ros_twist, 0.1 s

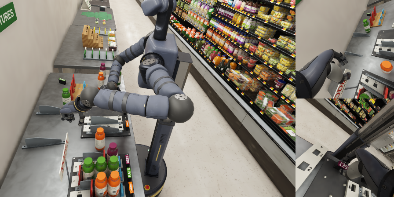R 195 -25 48, 0 0 -100, -98 -18 0, 13, tips 15 31 124, 23 58 126, 6 59 125, -10 43 56, -22 41 51. L 370 431 321, 0 0 -100, -91 42 0, 31, tips 15 -23 124, 23 -70 125, 6 -70 125, -10 -40 66, -22 -39 60. Base. Camera 119 1008 921, -6 -81 -59, -99 -5 16

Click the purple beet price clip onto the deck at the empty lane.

right_twist: {linear: {x: 0.000, y: 0.000, z: 0.000}, angular: {x: 0.00, y: 0.00, z: 0.00}}
right_gripper: {position: 0.000}
right_thumb: {thumb_x: 0.000, thumb_y: 0.000, thumb_z: 0.000}
right_index: {index_x: 0.000, index_y: 0.000, index_z: 0.000}
right_middle: {middle_x: 0.000, middle_y: 0.000, middle_z: 0.000}
right_ring: {ring_x: 0.000, ring_y: 0.000, ring_z: 0.000}
right_little: {little_x: 0.000, little_y: 0.000, little_z: 0.000}
left_twist: {linear: {x: 0.000, y: 0.000, z: 0.000}, angular: {x: 0.00, y: 0.00, z: 0.00}}
left_gripper: {position: 0.031}
left_thumb: {thumb_x: 0.000, thumb_y: 0.000, thumb_z: 0.000}
left_index: {index_x: 0.000, index_y: 0.000, index_z: 0.000}
left_middle: {middle_x: 0.000, middle_y: 0.000, middle_z: 0.000}
left_ring: {ring_x: 0.000, ring_y: 0.000, ring_z: 0.000}
left_little: {little_x: 0.000, little_y: 0.000, little_z: 0.000}
cmd_vel: {linear: {x: 0.000, y: 0.000}, angular: {z: 0.00}}
